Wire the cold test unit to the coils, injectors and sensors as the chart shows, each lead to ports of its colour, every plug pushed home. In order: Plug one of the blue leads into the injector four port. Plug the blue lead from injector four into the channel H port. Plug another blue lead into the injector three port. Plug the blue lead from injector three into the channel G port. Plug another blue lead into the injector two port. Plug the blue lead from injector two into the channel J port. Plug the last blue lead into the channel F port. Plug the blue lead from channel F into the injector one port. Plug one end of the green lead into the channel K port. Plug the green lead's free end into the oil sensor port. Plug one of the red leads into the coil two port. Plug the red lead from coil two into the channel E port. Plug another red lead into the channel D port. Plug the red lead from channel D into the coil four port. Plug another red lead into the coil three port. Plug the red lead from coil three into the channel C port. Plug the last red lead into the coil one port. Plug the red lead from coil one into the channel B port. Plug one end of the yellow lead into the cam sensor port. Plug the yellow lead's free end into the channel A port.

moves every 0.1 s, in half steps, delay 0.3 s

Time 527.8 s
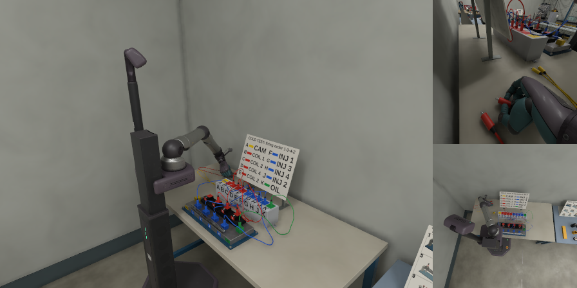C519 R522723712553585494490500401001t518536605i518558607m506544567r490540560l479540554e470622681

R499478499
hold
Rm500501499r499501499
hold
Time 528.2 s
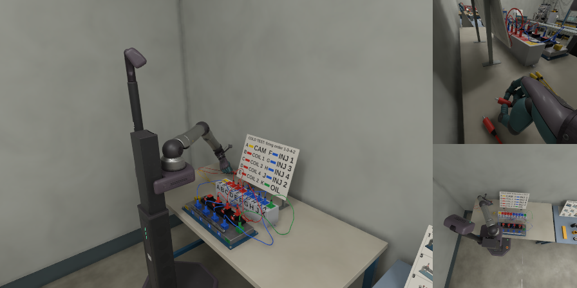C519 R521716712553585495490500401001t517535605i519558608m506544563r490541557l478541551e470617681

hold
R500490497
R500480494
R495468485497496503500
R491458474495492506500
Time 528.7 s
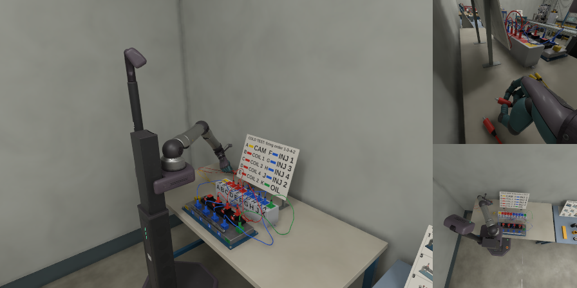C519 R521715712553585494489500401002t517535605i519558608m506545562r490542556l478541551e470616681

R483454456489486512500
R480452442484480518500t502508496r500501500
R475456426480476522500
R471460418479472527500t502510495i501490494
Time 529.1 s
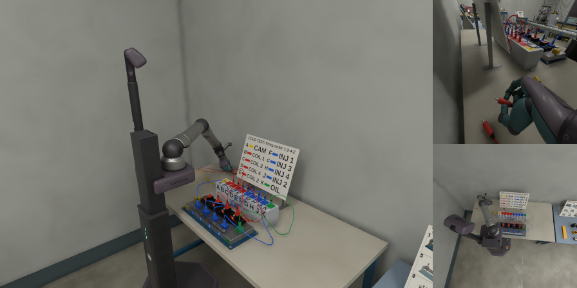C519 R521711710551586494492498400002t517535605i519558608m506545562r490542556l478541551e470608679

R468464415478472528500t502511495i502488493
R467466417475472528500t502513494i502486492
R467470420475474528500t502515492i501485490e499444475
R466472421475474528500t503517490i499483489
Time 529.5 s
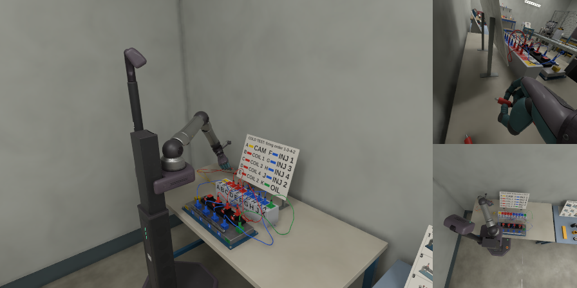C519 R516704699541591492507488401001t518535605i519558608m506545562r490543556l478541551e471595675

R467474423476476527500
R466476424476476527500t504518490i503482489l500501500
R466476427475478528500
R463476427475478528500
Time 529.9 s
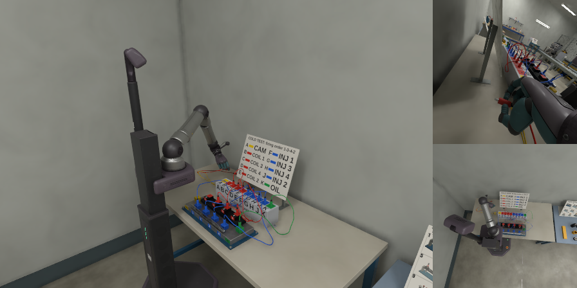C519 R510700686529594484524477406001t517535605i519558608m506545562r490543556l478541551e471585670

R465474426475478528500
R464474423475478528500
R463472419473476530500
R463470416472476529500
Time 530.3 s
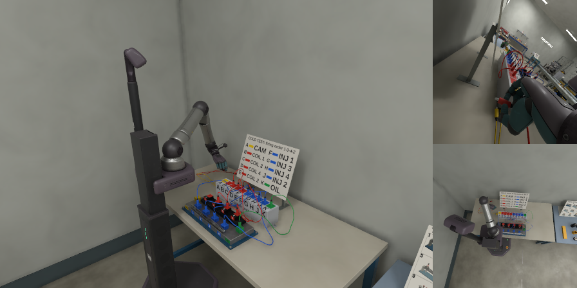C519 R505696674517595474540470413001t517535605i518557608m506545562r490543556l478542551e471579666

R464468411471474530500
R464466409471474530500
R462464404472474531500e491460468
R465462401472472531500
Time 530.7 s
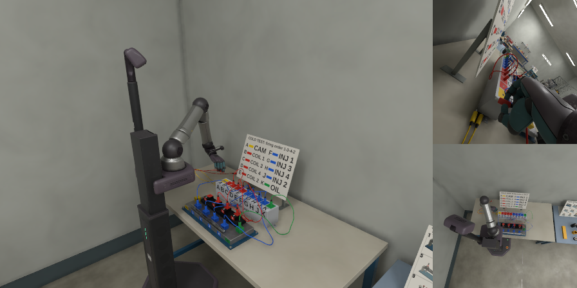C519 R498691661506592462556465425001t517535605i518557608m506545562r490543556l478542551e472573661

R464462399471472530500
R466464397469472532500
R467466398469472532500
R469468400469472532500
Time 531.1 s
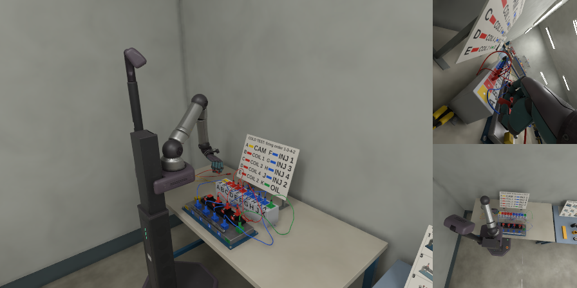C519 R492686646497586448572466440001t517535605i518557608m506545562r490543556l478542551e470567656

R472470402471472530500t503517491i503484490r500501499
R472474405471474530500t503515492i503486492
R475480411472474529500t503511495i502490494l500500499
R478486416472476529500t502508496i501492495
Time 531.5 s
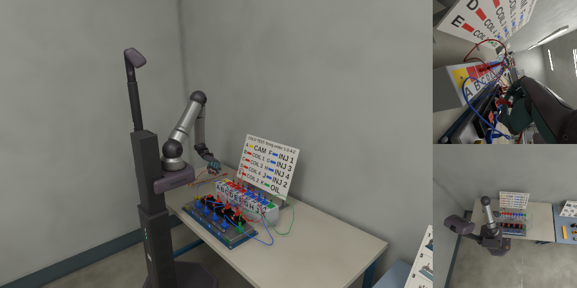C519 R487680630493575434586471458001t517535605i519557608m506545562r490543556l478542551e469562651

R482494427473476527500
R485504436475478526500t502509496l501500500
R487514448477480525500
R490524457480482522500
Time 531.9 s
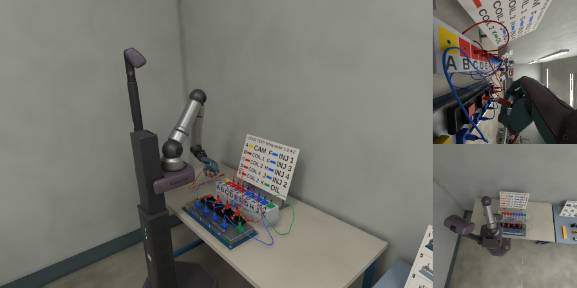C519 R483676615492562422595480475001t518535605i518558608m506545562r490544555l477542550e470561649

R494534468481486521500
R496542478484488518500
R498550487488490516500
R500556492492492512500
